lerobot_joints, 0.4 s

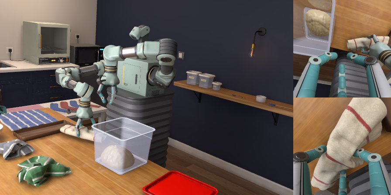R joints 81 16 -95 105 -132 103 37, 428 -8 936, 0 0 -100, -93 -37 0, 62, tips 0 -52 146, 27 18 146, -27 19 146. L joints 131 38 -118 118 -88 91 -3, 408 177 1162, -1 0 -100, 72 -70 0, 30, tips 0 23 147, 20 -11 147, -20 -12 147. Torso joints 435. Base. Camera 1332 1321 1579, -70 -67 -25, -70 70 9
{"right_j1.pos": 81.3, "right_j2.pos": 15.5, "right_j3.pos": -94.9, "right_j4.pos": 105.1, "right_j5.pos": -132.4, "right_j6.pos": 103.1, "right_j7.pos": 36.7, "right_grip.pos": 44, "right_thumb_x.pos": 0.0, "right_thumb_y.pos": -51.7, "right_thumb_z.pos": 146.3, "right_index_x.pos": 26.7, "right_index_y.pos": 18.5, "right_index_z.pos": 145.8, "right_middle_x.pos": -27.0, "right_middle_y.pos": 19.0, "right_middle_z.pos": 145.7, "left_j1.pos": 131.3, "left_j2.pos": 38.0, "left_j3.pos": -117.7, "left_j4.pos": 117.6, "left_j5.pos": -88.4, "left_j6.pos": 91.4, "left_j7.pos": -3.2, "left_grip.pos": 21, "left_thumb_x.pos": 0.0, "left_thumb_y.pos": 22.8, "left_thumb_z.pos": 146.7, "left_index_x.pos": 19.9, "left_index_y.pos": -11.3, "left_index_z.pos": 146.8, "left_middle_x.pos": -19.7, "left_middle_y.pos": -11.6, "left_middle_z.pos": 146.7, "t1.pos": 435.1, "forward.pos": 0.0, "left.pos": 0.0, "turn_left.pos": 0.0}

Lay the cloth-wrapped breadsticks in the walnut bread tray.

{"right_j1.pos": 85.5, "right_j2.pos": 15.5, "right_j3.pos": -93.3, "right_j4.pos": 104.8, "right_j5.pos": -128.6, "right_j6.pos": 105.1, "right_j7.pos": 32.7, "right_grip.pos": 33, "right_thumb_x.pos": 0.0, "right_thumb_y.pos": -41.7, "right_thumb_z.pos": 145.5, "right_index_x.pos": 22.0, "right_index_y.pos": 12.9, "right_index_z.pos": 144.5, "right_middle_x.pos": -22.9, "right_middle_y.pos": 13.1, "right_middle_z.pos": 144.3, "left_j1.pos": 131.3, "left_j2.pos": 37.9, "left_j3.pos": -117.6, "left_j4.pos": 117.7, "left_j5.pos": -88.4, "left_j6.pos": 91.4, "left_j7.pos": -3.2, "left_grip.pos": 21, "left_thumb_x.pos": 0.0, "left_thumb_y.pos": 22.5, "left_thumb_z.pos": 146.7, "left_index_x.pos": 19.6, "left_index_y.pos": -11.3, "left_index_z.pos": 146.5, "left_middle_x.pos": -19.7, "left_middle_y.pos": -11.7, "left_middle_z.pos": 146.6, "t1.pos": 435.1, "forward.pos": 0.1, "left.pos": 0.0, "turn_left.pos": 0.0}
